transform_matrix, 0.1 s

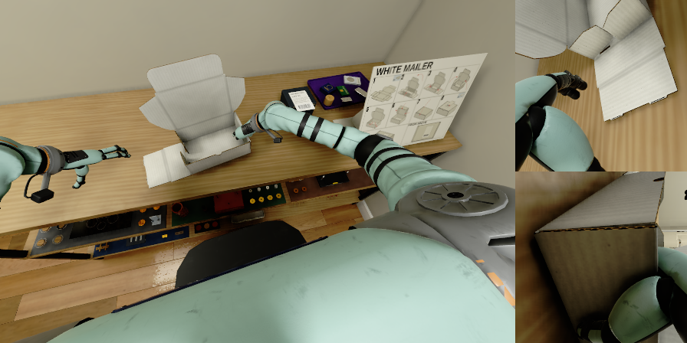R 536 -97 877, 58 7 -81, -12 99 0, 5, tips 11 21 104, 17 39 104, 4 39 105. L 446 327 963, 10 18 -98, -57 82 9, 81, tips 13 31 89, 18 -110 90, 3 -110 91. Base. Head -17 58. Camera 91 -20 1416, 44 -16 -88, -30 -95 2
right matrix: -0.805 -0.124 0.580 0.536 -0.103 0.992 0.069 -0.097 -0.584 -0.004 -0.811 0.877; gripper: 0.005; thumb: 0.011 0.021 0.104; index: 0.017 0.039 0.104; middle: 0.004 0.039 0.105
left matrix: -0.817 -0.568 0.098 0.446 -0.548 0.818 0.175 0.327 -0.179 0.090 -0.980 0.963; gripper: 0.081; thumb: 0.013 0.031 0.089; index: 0.018 -0.110 0.090; middle: 0.003 -0.110 0.091
base: 0.000 0.000 0.000
head: -0.302 1.020

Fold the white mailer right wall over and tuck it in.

right matrix: -0.804 -0.123 0.581 0.536 -0.103 0.992 0.069 -0.096 -0.585 -0.004 -0.811 0.877; gripper: 0.000; thumb: 0.013 0.033 0.102; index: 0.016 0.033 0.102; middle: 0.004 0.035 0.103
left matrix: -0.791 -0.612 0.012 0.442 -0.601 0.780 0.175 0.347 -0.116 0.132 -0.984 0.961; middle: 0.003 -0.110 0.092
